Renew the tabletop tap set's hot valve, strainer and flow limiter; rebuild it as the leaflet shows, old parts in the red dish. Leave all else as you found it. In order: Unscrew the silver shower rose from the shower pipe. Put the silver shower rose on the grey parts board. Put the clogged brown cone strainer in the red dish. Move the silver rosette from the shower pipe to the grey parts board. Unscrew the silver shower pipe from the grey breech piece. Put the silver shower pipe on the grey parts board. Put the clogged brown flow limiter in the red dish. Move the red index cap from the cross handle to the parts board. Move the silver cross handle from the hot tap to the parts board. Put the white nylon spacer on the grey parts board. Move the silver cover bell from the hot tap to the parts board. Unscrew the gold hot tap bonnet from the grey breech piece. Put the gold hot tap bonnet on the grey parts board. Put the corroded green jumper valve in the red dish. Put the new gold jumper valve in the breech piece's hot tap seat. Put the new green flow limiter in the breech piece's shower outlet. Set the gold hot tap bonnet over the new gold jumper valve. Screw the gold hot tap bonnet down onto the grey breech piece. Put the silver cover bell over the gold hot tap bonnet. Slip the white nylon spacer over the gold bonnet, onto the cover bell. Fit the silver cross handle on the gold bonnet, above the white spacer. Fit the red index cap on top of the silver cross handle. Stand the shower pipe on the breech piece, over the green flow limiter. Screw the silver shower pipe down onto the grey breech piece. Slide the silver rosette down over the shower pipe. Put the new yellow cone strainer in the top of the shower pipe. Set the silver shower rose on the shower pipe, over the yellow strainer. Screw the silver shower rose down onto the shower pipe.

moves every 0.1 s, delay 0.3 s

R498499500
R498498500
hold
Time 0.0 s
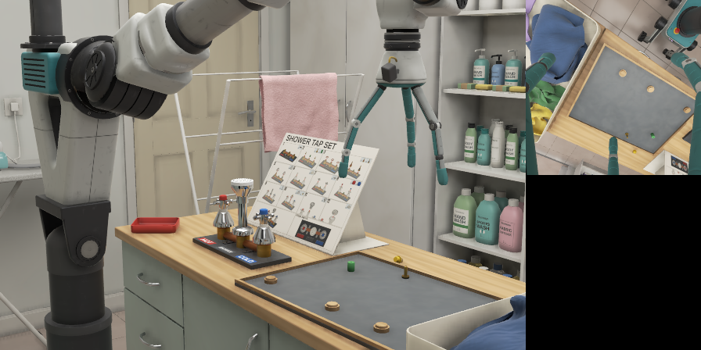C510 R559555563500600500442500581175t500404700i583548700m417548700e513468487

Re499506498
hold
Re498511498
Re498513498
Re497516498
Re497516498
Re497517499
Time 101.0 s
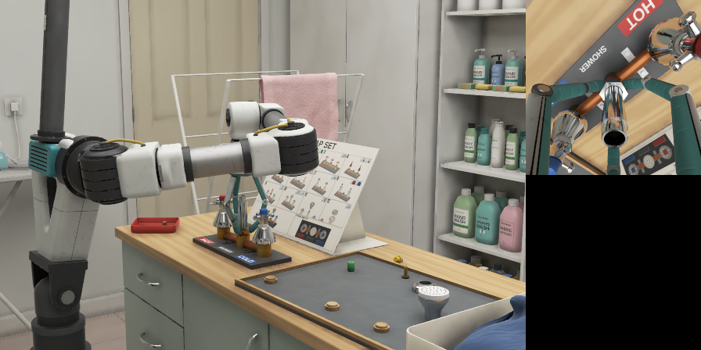C510 R488620719500600500563500578029t500479699i519510699m483511699e515555635

R508443489500504500500t500516495i479487491m522486491
R518446477500508500500t500519494i476485489m525485489
R527457465500512500500t500521493i473483488m527483488
R537473452500516500500t500522492i471483487m529482487
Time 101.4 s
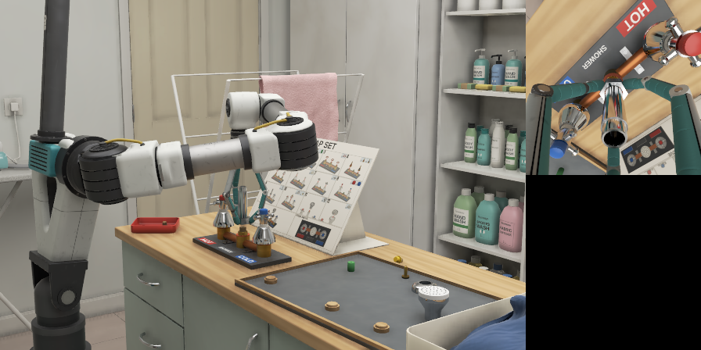C510 R488614719500600500563500577029t500479699i519510699m483510699e515551635

R544485444499519500500
R548493439499521500500t500522493e494506433
R550497438499522499500
R550498437499522499500
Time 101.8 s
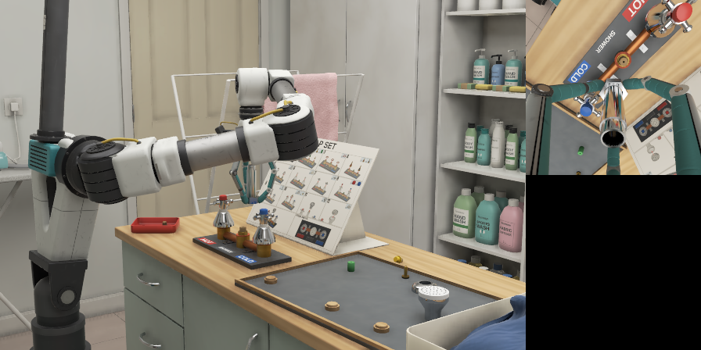C510 R495598710500600501571500570029t500479699i519511699m483510699e514546625

R550500437499522499500
R550504437500522500500
R550510438500522500500
R550517437499522500500
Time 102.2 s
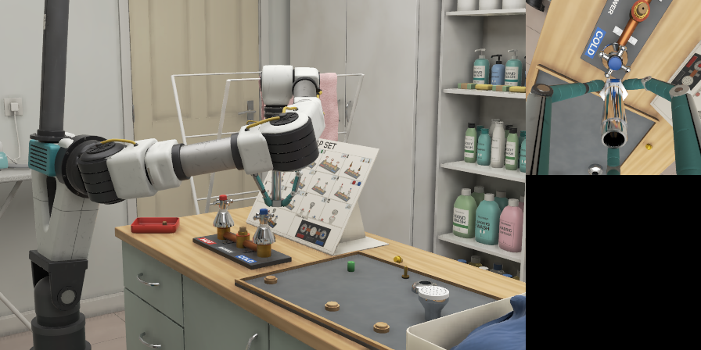C510 R511597691500600500585500552029t500479699i519511699m483510699e512548605

R550522437499522499500
R551526437499522499500e480515457
R551527437499522499500e481514463
R550528437500522499500e481511466
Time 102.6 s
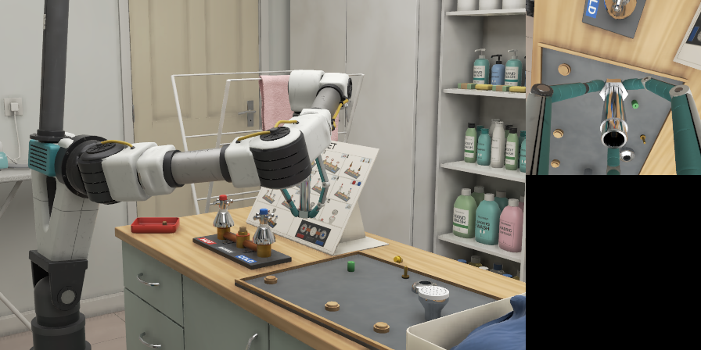C510 R527600671499600501595501530029t500479699i519511699m483510699e507553588

R550528437500522499500
R550528437500522499500
R549528437499522499500
R546528441499520499500
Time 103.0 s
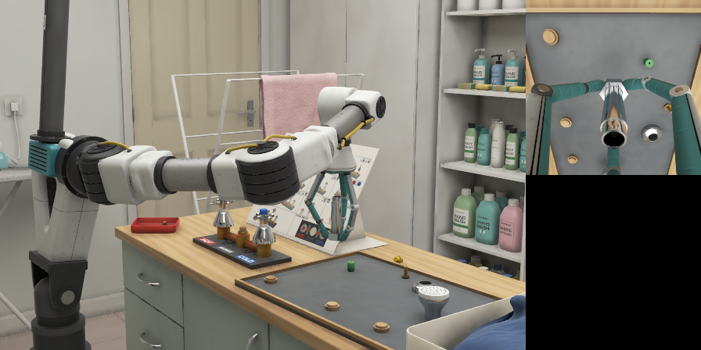C510 R543608651499600500600501507029t500479699i519511699m483510699e501557576

R541527448499518499500
R532524460500514499500
R522519472500510499500
R512512484
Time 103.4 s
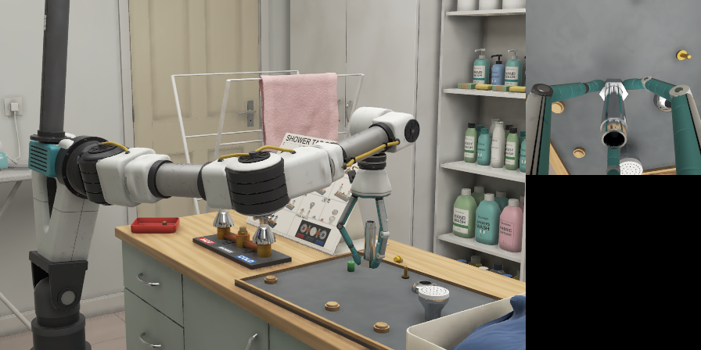C510 R559618632499600500599501483029t500479699i519511699m483510699e496561570

hold
hold
hold
R498498500
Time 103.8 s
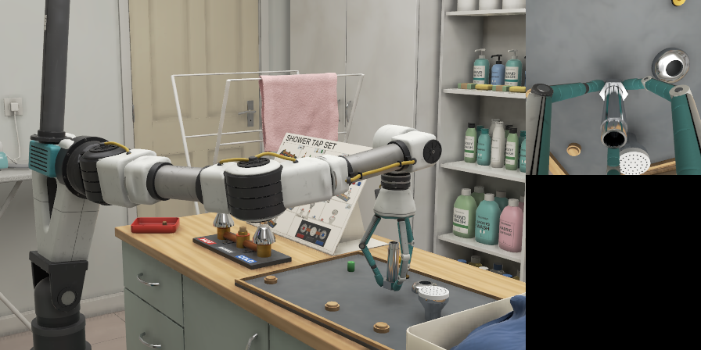C510 R568625621499600500596501471029t500479699i519511699m482510699e496562569

hold
R498499500
R498502501
R498507501
R498511501
R498513500
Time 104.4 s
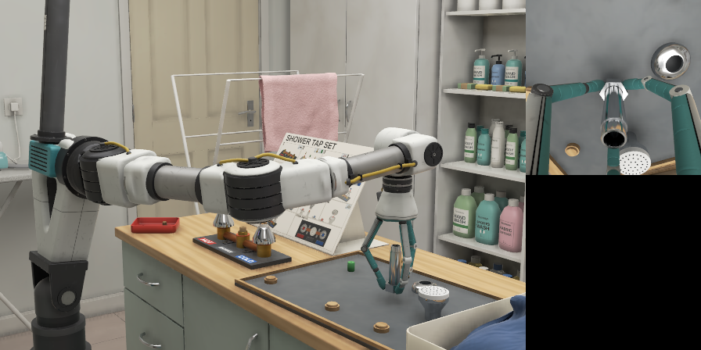C510 R569626620500600500595500470029t500479699i519511699m483510699e495563568

R498511500
R498508500t500516495i478486491m522486491
Rt500505499i492495498m508495498
Rt500499500i501500500m499500500
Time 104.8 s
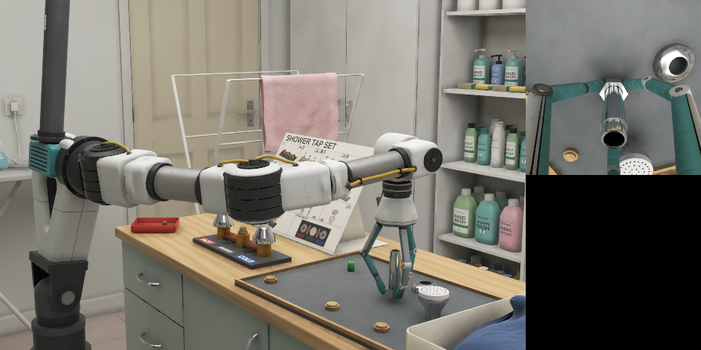C510 R569629620500600500595500470029t500479699i519511699m483510699e495563568

Rt500499500i501501500m499501500
Rt500499500i501501500m498501500
Rt500499500i501501500m498501500
R499500500t500495500i505503500m493504501
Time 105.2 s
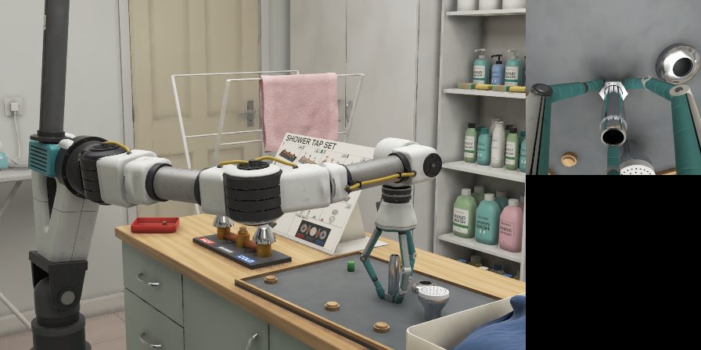C510 R568631620500600500595500470031t500478699i520511699m482510699e495564568

Rt500493500i506504500m492505501
Ri507505501m491505501
Rt500498501m492505501
R499496500i502501501m493504501
R499491500t500501500
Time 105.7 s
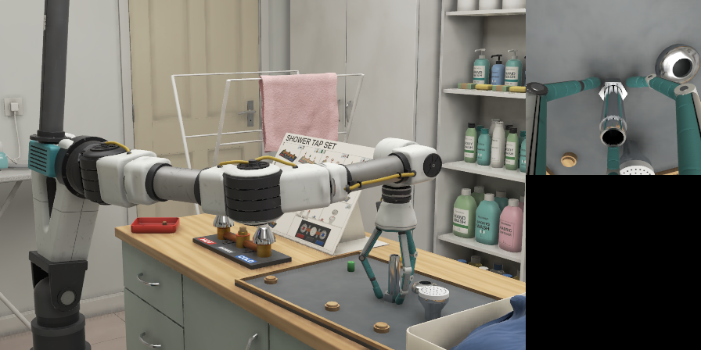C510 R569631620500600500595500470044t500470699i525514699m477513699e495564568

R499479500
R498464500i499499500m502499500
R498446500i498499500m504498500
R498434500
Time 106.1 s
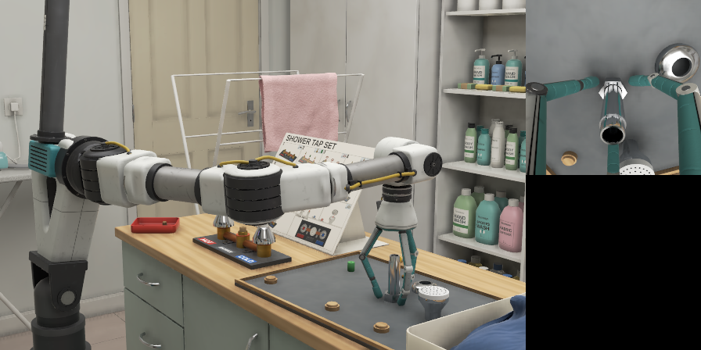C510 R569631620500600500595500470052t500470700i528516700m470517700e495564568

R498428500e508481512
R497429501t500502500i497498499m503498499e509479514
R494441506499502500500t500505500i495497499m505497499e507482514
R489456511499504500500i495497500m505497500e505486512
